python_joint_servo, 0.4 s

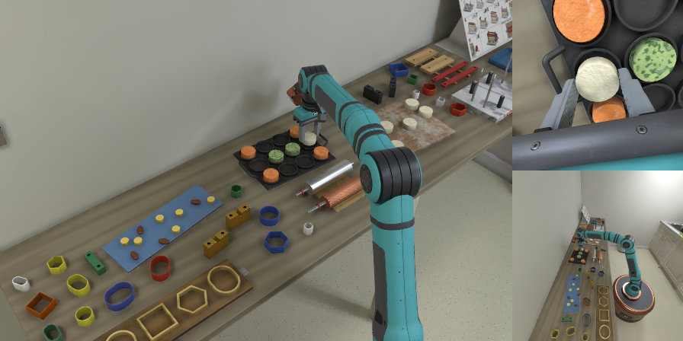R joints 48 22 81 0 77 -18, 602 -603 49, 0 0 -100, 50 87 0, 49. Camera 79 742 1181, 35 -65 -67, -88 -48 0
arm.servo_j([0.839, 0.380, 1.417, 0.000, 1.343, -0.319])
arm.gripper.move(0.049)

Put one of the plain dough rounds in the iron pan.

arm.servo_j([0.839, 0.385, 1.441, 0.001, 1.315, -0.319])
arm.gripper.move(0.048)
